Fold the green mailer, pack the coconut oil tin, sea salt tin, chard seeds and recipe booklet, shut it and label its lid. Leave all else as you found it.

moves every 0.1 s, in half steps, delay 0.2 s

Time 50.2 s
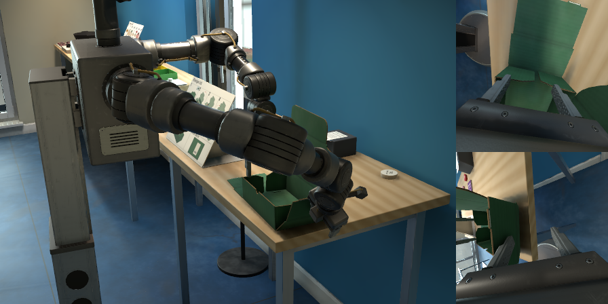C521 R557673570501570571547563438076e520590483 L524672647500600500594500534084e496574693

R468500592
R472504581496502498500
R476506574489504495500
R485522558469512491500
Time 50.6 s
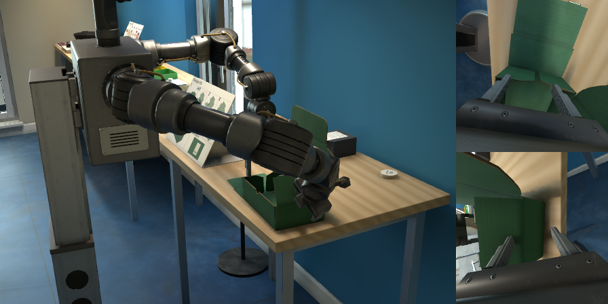C521 R550672589499567574547566441075e524594490 L524672647500600500594500534084e496574693

R496534535448518483500e550472594
R507536513436522477500e554460614
R512530499439522477500e549460623
R512518496460516485500e531474591
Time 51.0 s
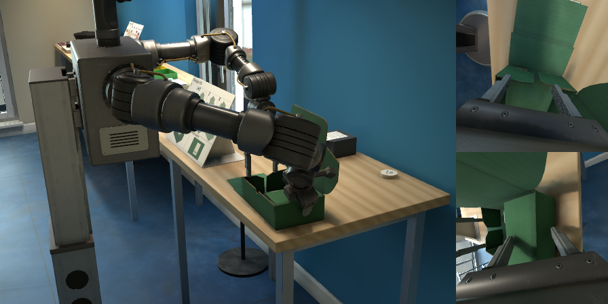C521 R547676598510581557546547425076e533590506 L524672647500600500594500534084e496574693

R509508496e514484547
R507504495493502497500e504496512
Re502496506
hold
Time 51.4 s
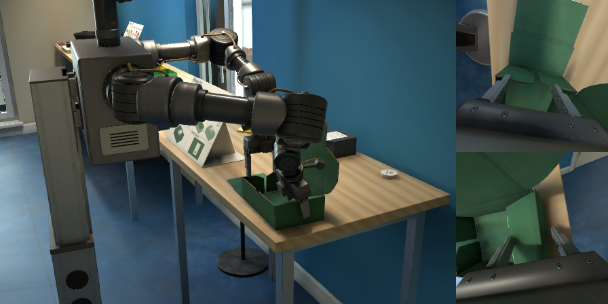C521 R548679598521591537542525413076e537587517 L524672647500600499594500534084e496574693

hold
hold
hold
R509524491484506494460
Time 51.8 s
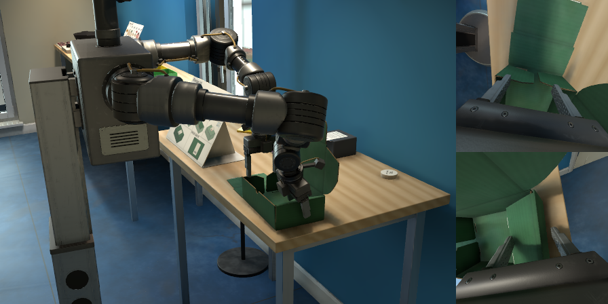C521 R548679598522591536542525413076e537586518 L524672647500600499594500534084e496574693

R514542482470512489460
R516546481463514487460
R514534482469512488460
R510520486480508492460
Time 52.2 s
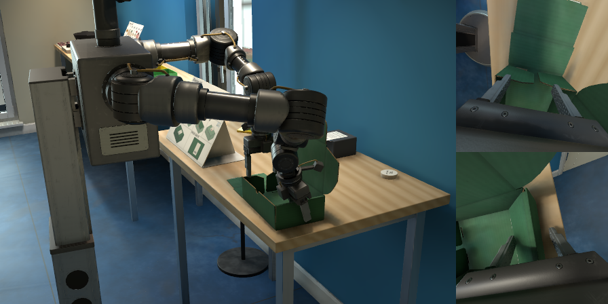C521 R549684595528594521537509408054e539587528 L524672647500600499594500534084e496574693

R506510488490504497460
R508506484
R508502487
R504502499500500500500 L504502499500500500500
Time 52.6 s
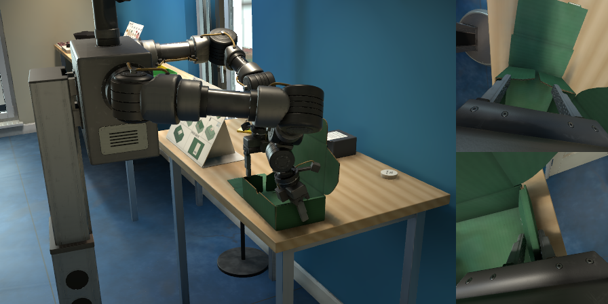C521 R550685594532594514535502406024e539587533 L524672647500600499594500535084e496574693

hold
hold
hold
hold
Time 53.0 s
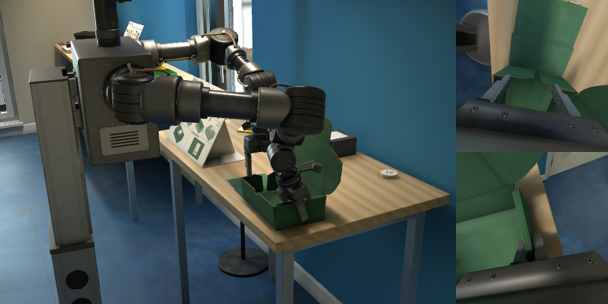C521 R550685593532594513534502406010e539587533 L525671647500600499594500534084e496574693

L500502503501500502491
L500480503501504502500
L498460504501514502500
L492460506500536500500
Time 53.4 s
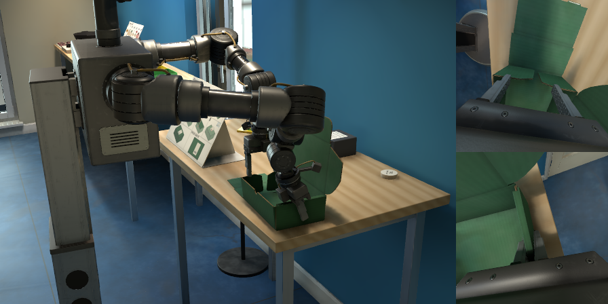C521 R550685593532594513534501406009e539587533 L524671647500600500594500534084e496573693

R500504503 L486478508500558500500
R508504497504494502500 L483494510499572498500
R516506491504488502500 L484498512497576500500e492476516
R518510487501488502500 L482500513497576500500
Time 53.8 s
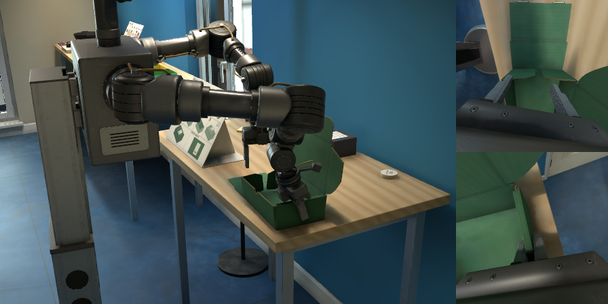C521 R551685594532594514535502406009e539587533 L522665648500600500600500501075e494567695

R513514488 L482500513499576498500
R507520493 L482502513499576498500
R505526494 L484502512497576500500
L485502510497576500500
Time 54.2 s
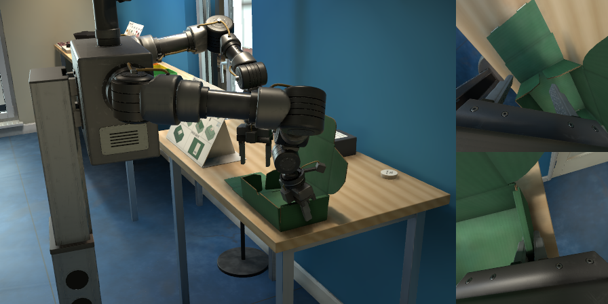C521 R553685592531594516540503409009e539587529 L518665651501600498588498452075e493564698

L487502509497576500500e491478511
L488502511499576498500
L487502512499576498500
L485502510498576501500
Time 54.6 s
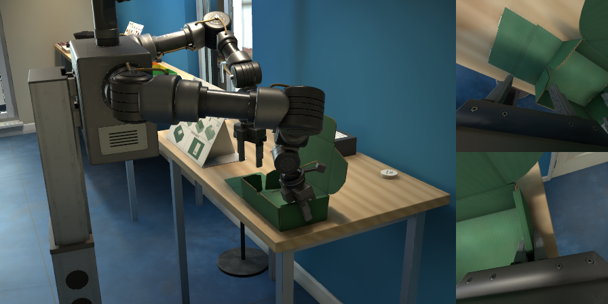C521 R553685592531594516540502409009e539587529 L514665653500600496552497415075e491560700

L485502513498576501500
L484508519497576500500
L479518530496566498500
L477536546497524500500e480534554
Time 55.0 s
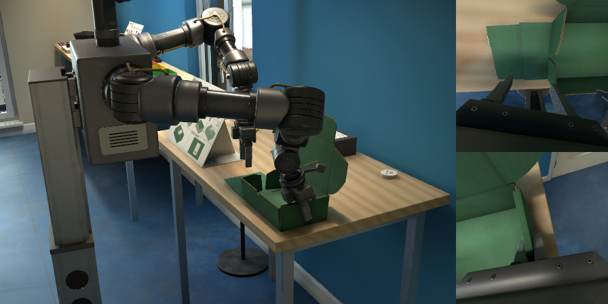C521 R553685592531594516540503409009e539587529 L510665656499600495505496400075e490558703

L477554561499474498500e473556569
L481560563497440500500
L488556555497430500500e467564563
L493542542498438501500e470558551
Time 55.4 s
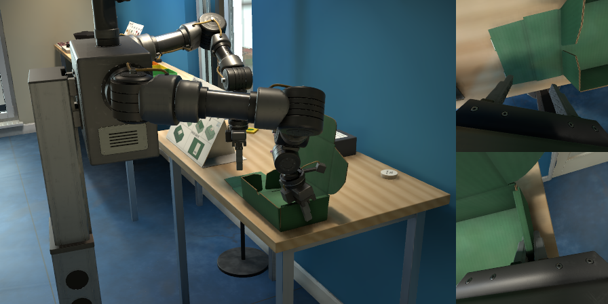C521 R553685592531594516540503409009e539587529 L505674666501600494509494401075e485567714

L497534530501454502500e477550536
L502518516500474500500e487526517
Le495510506
L506500501500498500500
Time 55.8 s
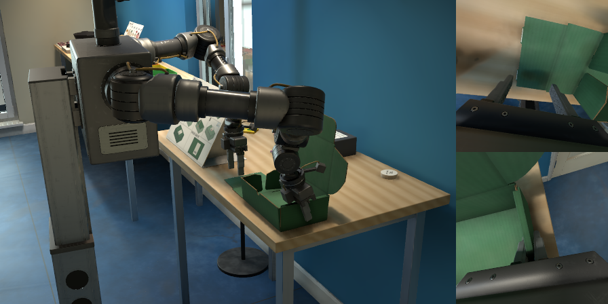C521 R553685592531594516540502408009e539587529 L503680673502600493540493409075e480576722

hold
hold
hold
L506502498
L508502497
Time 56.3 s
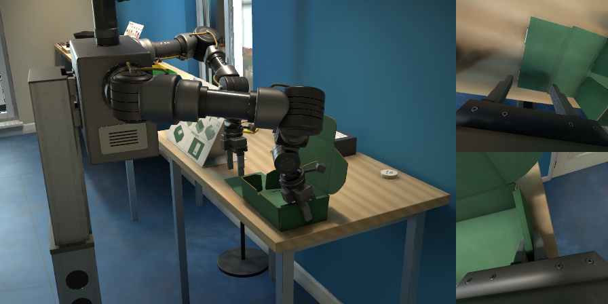C521 R553685592531594516540502408009e539587529 L503680673503600493541493409075e480576723

hold
hold
hold
R502524499
R501524504
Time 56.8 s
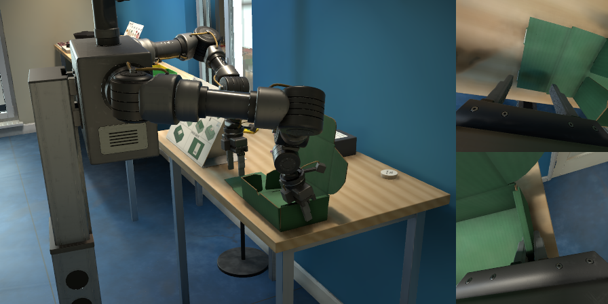C521 R553685592531594516540503408009e539587529 L503680673503600493541493409075e480576722

R499524506
hold
hold
R499524506 L504504502
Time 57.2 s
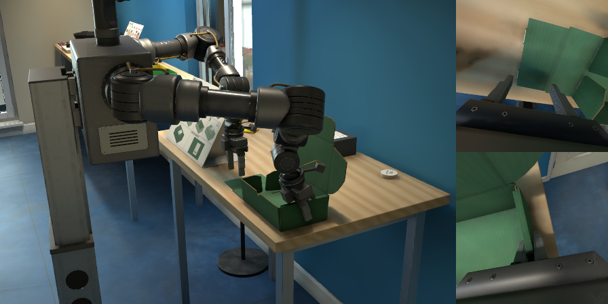C521 R553685592532594515540501408009e539587531 L504680673503600494541493409075e480576722

hold
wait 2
L506522505
L506542508500502500500
L505556511
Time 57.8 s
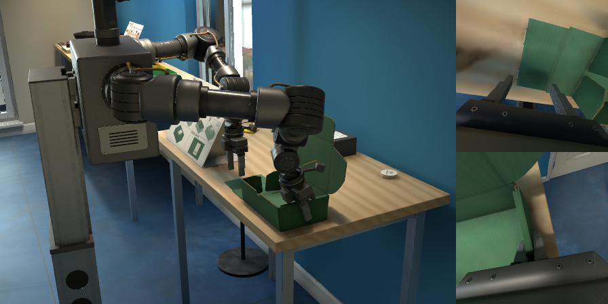C521 R553685592532594515540501408009e539587531 L504680673503600494541493409075e480577722

R501524504 L509552509500502500500
L512534499
L510516490
L513506483
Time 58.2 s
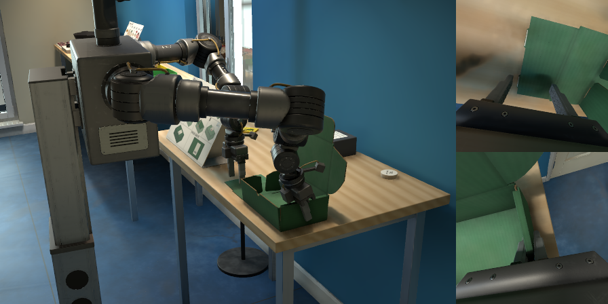C521 R553685592532594515540501408009e539587531 L504690674502600494540493409075e480584722

L513506481
L512504482
L509504489
hold
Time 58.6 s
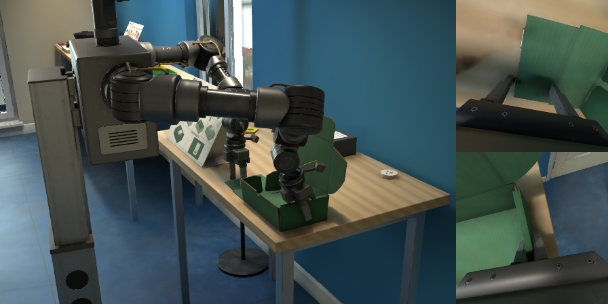C521 R553685592532594515540501408009e539587531 L505690672502600495540494409076e482584719

hold
L510476490490502497500
L511448485483500493500
L515428477477500489500
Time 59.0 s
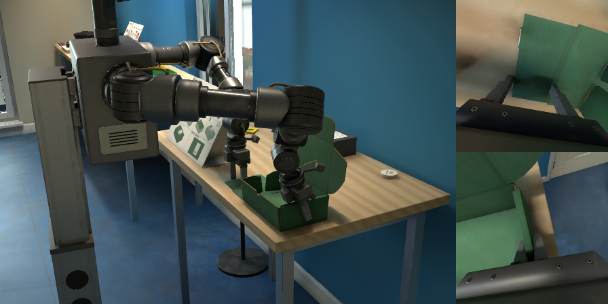C521 R553685592532594515540501408009e539587531 L505690672502600494540494409077e482583719

L520428466477500489500e473458534
L525436455477502492500
L525446453477500492500
L513468481
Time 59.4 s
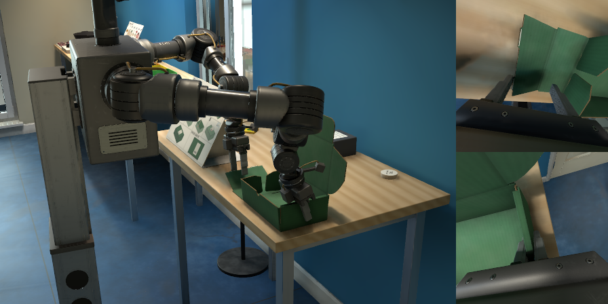C521 R553685592532594514540501408009e539587531 L507676668508598482539480410077e477576726

L497494517
L485532548497500500500
L482564554500500500500
L486584542504500502500
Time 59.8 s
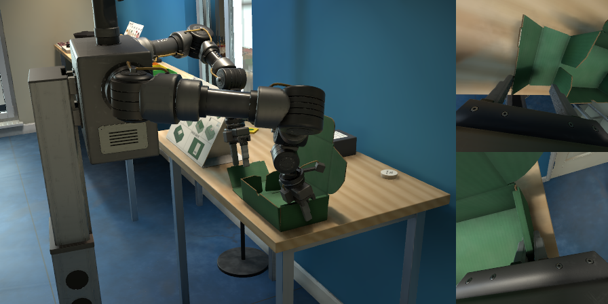C521 R553685592532594515540501408009e539587531 L507673669511597476539474412075e472575731

L497580520e504544495
R499522506 L507552490e521528478
L516518471e524512475
L519470464
